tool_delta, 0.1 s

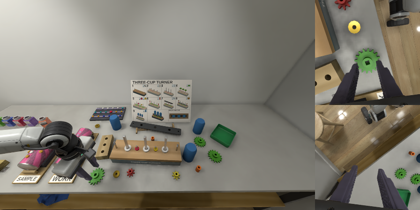R 378 243 50, 0 100 0, -68 0 73, 45. L -287 511 185, 0 100 0, -14 0 -99, 40. Base. Head 10 38. Camera 571, 0 61 79, 100 0 0

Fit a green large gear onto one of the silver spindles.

L500500507500500501500 B500500500 E499500
